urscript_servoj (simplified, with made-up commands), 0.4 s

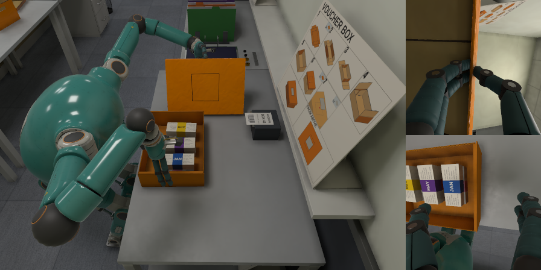R joints 126 106 -58 131 -58 88 -32, 384 -244 171, 17 23 -96, 5 -97 -22, 126, tips 0 -79 143, 12 77 145, -12 77 145. L joints 82 111 -66 99 35 69 -113, 507 295 231, 26 -95 19, 0 19 98, 0, tips 0 6 144, 12 -8 147, -12 -7 146. Torso joints 304. Base. Camera 516 -806 871, -2 70 -72, 100 1 -1
right: servoj([2.1984, 1.8510, -1.0044, 2.2800, -1.0041, 1.5441, -0.5559])
right: rq_move(0)
right: set_thumb([0.000, -0.079, 0.143])
right: set_index([0.012, 0.077, 0.145])
right: set_middle([-0.012, 0.077, 0.145])
left: servoj([1.4276, 1.9303, -1.1530, 1.7361, 0.6048, 1.2098, -1.9655])
left: rq_move(255)
left: set_thumb([0.000, 0.006, 0.144])
left: set_index([0.012, -0.008, 0.147])
left: set_middle([-0.012, -0.007, 0.146])
set_torso([0.304])
set_base([0.000, 0.000, 0.0000])

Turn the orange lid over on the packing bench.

right: set_thumb([0.000, -0.073, 0.145])
right: set_index([0.012, 0.070, 0.146])
right: set_middle([-0.012, 0.070, 0.146])
left: servoj([1.4225, 1.9281, -1.1564, 1.7257, 0.6068, 1.2237, -1.9641])
left: rq_move(254)
left: set_thumb([0.000, -0.011, 0.134])
left: set_index([0.012, 0.010, 0.138])
left: set_middle([-0.012, 0.009, 0.138])
